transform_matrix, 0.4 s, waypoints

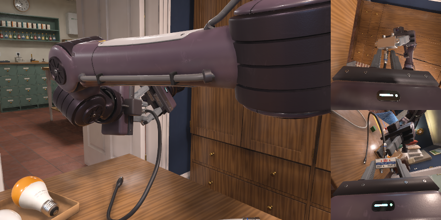R 535 -16 162, 34 90 -29, 49 9 86, 54. L 524 21 166, -31 -91 -26, 1 -27 96, 23. Base. Camera 402 631 294, 11 -97 -20, -99 -11 1
right matrix: -0.801 0.494 0.339 0.535 0.436 0.093 0.895 -0.016 0.411 0.865 -0.289 0.162; gripper: 0.054
left matrix: 0.950 0.012 -0.311 0.524 -0.296 -0.275 -0.915 0.021 -0.097 0.961 -0.257 0.166; gripper: 0.023
base: 0.000 0.000 0.000

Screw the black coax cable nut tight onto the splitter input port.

right matrix: -0.801 0.493 0.338 0.535 0.434 0.091 0.896 -0.016 0.411 0.865 -0.288 0.162; gripper: 0.040
left matrix: 0.851 0.491 -0.186 0.522 -0.268 0.101 -0.958 0.020 -0.452 0.865 0.218 0.164
